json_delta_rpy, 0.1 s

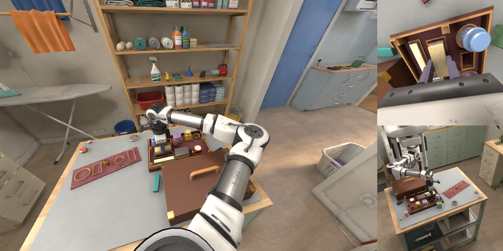R 714 -5 65, 0 1 -100, 100 0 0, 31. Base. Camera 253 -22 569, 76 -20 -62, -26 -97 0

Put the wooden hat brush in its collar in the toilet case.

{"arm": {"position": {"x": 0.0, "y": -0.1, "z": -2.0}, "grip": 0.18}}
